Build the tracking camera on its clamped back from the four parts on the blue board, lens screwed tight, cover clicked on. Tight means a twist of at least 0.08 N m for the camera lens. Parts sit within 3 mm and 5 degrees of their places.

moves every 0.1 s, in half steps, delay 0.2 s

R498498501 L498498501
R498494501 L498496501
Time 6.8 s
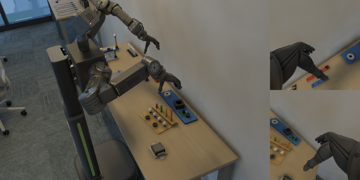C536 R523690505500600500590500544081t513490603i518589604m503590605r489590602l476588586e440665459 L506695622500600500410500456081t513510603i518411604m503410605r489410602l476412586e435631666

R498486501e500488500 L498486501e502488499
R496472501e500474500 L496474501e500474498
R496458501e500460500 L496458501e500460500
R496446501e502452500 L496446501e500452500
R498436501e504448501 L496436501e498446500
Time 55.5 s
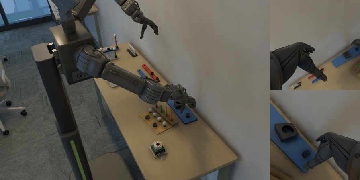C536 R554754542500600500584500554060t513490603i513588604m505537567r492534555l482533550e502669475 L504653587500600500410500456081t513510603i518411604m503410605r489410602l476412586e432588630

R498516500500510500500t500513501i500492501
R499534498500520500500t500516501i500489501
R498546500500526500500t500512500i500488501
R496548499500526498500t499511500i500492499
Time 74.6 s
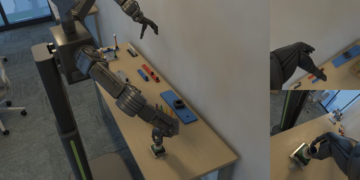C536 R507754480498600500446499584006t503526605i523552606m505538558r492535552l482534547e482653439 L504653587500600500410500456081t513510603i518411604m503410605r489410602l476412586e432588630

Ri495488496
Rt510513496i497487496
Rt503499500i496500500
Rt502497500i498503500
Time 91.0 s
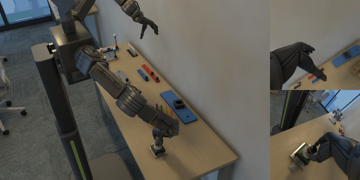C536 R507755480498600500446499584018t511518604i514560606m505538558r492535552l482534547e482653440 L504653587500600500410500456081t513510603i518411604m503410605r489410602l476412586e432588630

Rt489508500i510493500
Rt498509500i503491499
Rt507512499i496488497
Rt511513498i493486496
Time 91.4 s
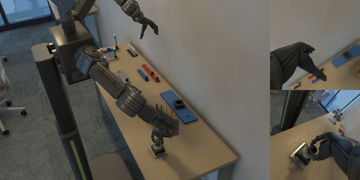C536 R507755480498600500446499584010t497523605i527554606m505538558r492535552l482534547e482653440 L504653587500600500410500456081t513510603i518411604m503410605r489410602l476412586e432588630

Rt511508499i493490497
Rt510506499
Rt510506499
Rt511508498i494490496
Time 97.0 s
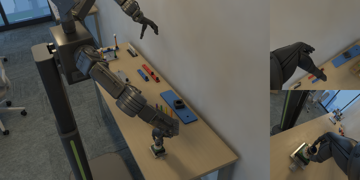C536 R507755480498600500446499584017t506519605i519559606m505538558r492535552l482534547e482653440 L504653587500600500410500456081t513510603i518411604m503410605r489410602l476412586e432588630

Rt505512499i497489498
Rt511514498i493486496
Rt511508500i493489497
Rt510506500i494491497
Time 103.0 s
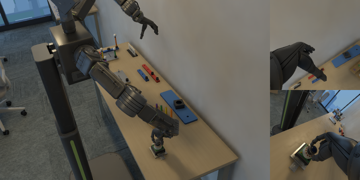C536 R506755480498600500446499584012t498522605i527555606m505538558r492535552l482534547e482653440 L504653587500600500410500456081t513510603i518411604m503410605r489410602l476412586e432588630

Rt512509499i493489497
hold
hold
Rt511508498i494490496
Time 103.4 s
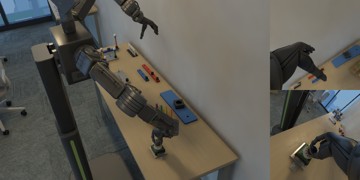C536 R506755480498600500446499584005t502527604i525551606m505538558r492535552l482534547e482653440 L504653587500600500410500456081t513510603i518411604m503410605r489410602l476412586e432588630

Ri493490495
Rt512509497i493490495
Ri494489495
Rt511512496i496488496
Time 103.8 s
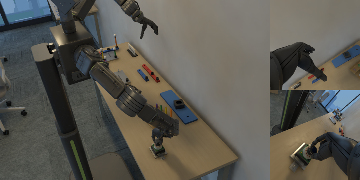C536 R506755480498600500446499584009t505524605i520553606m505538558r492535552l482534547e483653440 L504653587500600500410500456081t513510603i518411604m503410605r489410602l476412586e432588630

Ri496488496
Rt504500499i496501500
Rt501497500i497503500
Rt500495500i500505500
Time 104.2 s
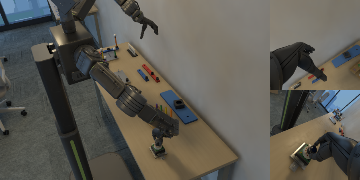C536 R506755480498600500446499584012t513522605i513555605m505538558r492535552l482534547e482653440 L504653587500600500410500456081t513510603i518411604m503410605r489410602l476412586e432588630

Rt498496500i502503500
Rt493498500i507501500
Rt488503500i512497500
Rt486507500i513494500
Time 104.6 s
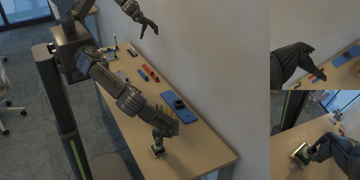C536 R506755480498600500446499584018t512518604i514560605m505538558r492535552l482534547e482653440 L504653587500600500410500456081t513510603i518411604m503410605r489410602l476412586e432588630

Rt491508500i509493500
Rt499510500i501491499
Rt507512499i494488497
Rt510513498i492486496
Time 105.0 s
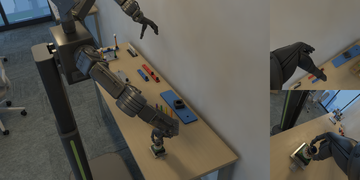C536 R506755480498600500446499584007t498525605i527552606m505538558r492535552l482534547e482653440 L504653587500600500410500456081t513510603i518411604m503410605r489410602l476412586e432588630

Rt511508499i494490497
hold
Rt511506498i495492496
Rt511507498i495491496
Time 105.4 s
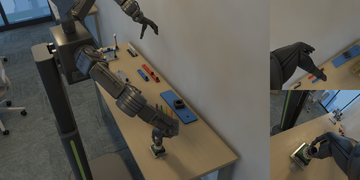C536 R506755480498600500446499584003t502529604i524550606m505538558r492535552l482534547e482653440 L504653587500600500410500456081t513510603i518411604m503410605r489410602l476412586e432588630

Rt512508497i494491495
Rt511509497i494490496
Rt511510497i494489496
Rt510512496
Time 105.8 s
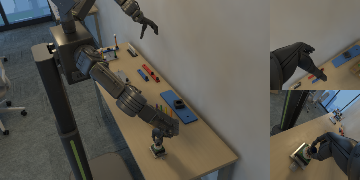C536 R507755480498600500446499584008t505525604i520553605m505538558r492535552l482534547e483653440 L504653587500600500410500456081t513510603i518411604m503410605r489410602l476412586e432588630

Ri498488496
Rt503498500i498502500
Rt501495500i499504500
Rt499495500i500504500
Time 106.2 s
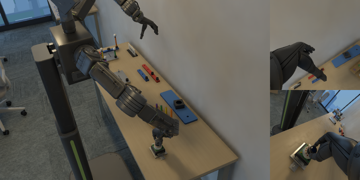C536 R506755480498600500446499584012t513522604i513556606m505538558r492535552l482534547e482653440 L504653587500600500410500456081t513510603i518411604m503410605r489410602l476412586e432588630

Rt495497500i504502500
Rt489501500i510499500
Rt486505500i514495500
Rt488507500i512494500
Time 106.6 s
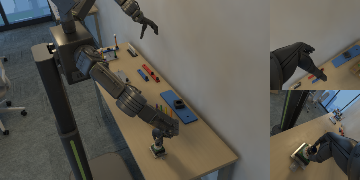C536 R506755480498600500446499584018t510518604i515559606m505538558r492535552l482534547e482653440 L504653587500600500410500456081t513510603i518411604m503410605r489410602l476412586e432588630

Rt496509500i505492499
Rt504512499i496489498
Rt510514498i492486496
Rt511508499i493490497
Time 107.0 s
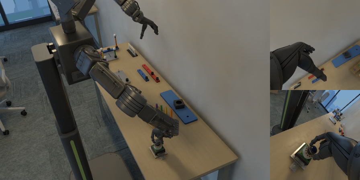C536 R506755480498600500446499584007t498525605i528552605m505538558r492535552l482534547e482653440 L504653587500600500410500456081t513510603i518411604m503410605r489410602l476412586e432588630

hold
Rt511505499
Rt511507498i495491496
Ri494491496
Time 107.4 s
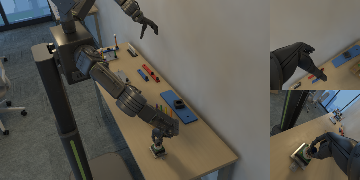C536 R506755480498600500446499584003t502528604i524550606m505538558r492535552l482534547e482653440 L504653587500600500410500456081t513510603i518411604m503410605r489410602l476412586e432588630

R498500500t511509497i493490495
Rt511510497
Rt511511496i495488496
Ri497488496
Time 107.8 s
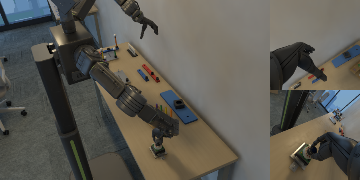C536 R507755480498600500446499584009t506524604i518554606m505538558r492535552l482534547e483653440 L504653587500600500410500456081t513510603i518411604m503410605r489410602l476412586e432588630

Rt504499500i496501500
Rt502496500i499503500
Rt501495500i500505500
Rt498496500i503503500
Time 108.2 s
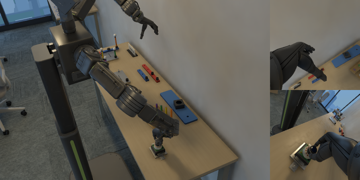C536 R507755480498600500446499584013t512522604i512556606m505538558r492535552l482534547e483653440 L504653587500600500410500456081t513510603i518411604m503410605r489410602l476412586e432588630

Rt492499500i508501500
Rt487504500i513496500
Rt486507500i513493500
Rt492508499i507492499
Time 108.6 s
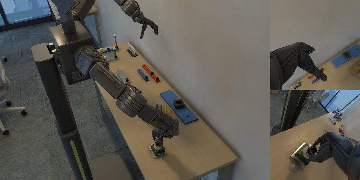C536 R507755480498600500446499584018t508518605i518559606m505538558r492535552l482534547e483653440 L504653587500600500410500456081t513510603i518411604m503410605r489410602l476412586e432588630

Rt501510499i499490498
Rt508513499i493487497
Rt510513498i492487496
Rt511507499i495491497
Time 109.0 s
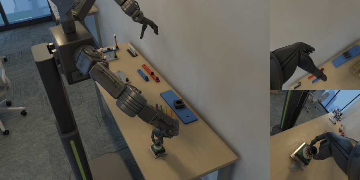C536 R507755480498600500446499584004t499527604i526550605m505538558r492535552l482534547e483653440 L504653587500600500410500456081t513510603i518411604m503410605r489410602l476412586e432588630

Ri495492497
Rt511507499
Rt510507498i494491496
Rt511508497i494491495
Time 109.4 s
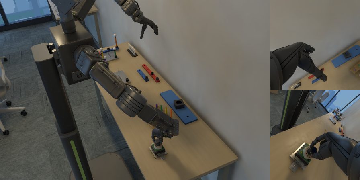C536 R507755480498600500446499584004t503528604i523550605m505538558r492535552l482534547e483653440 L504653587500600500410500456081t513510603i518411604m503410605r489410602l476412586e432588630

Rt511509497i494490496
Rt511511497i495489496
Rt510512496
Ri498488496
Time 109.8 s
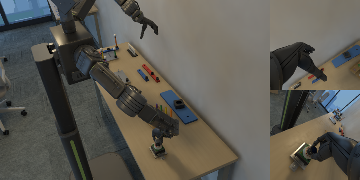C536 R507755480498600500446499584010t508524604i516554606m505538558r492535552l482534547e483653440 L504653587500600500410500456081t513510603i518411604m503410605r489410602l476412586e432588630

Rt502497500i497502500
Rt501495500i499505500
Rt499495500i501504500
Rt494497500i506502500
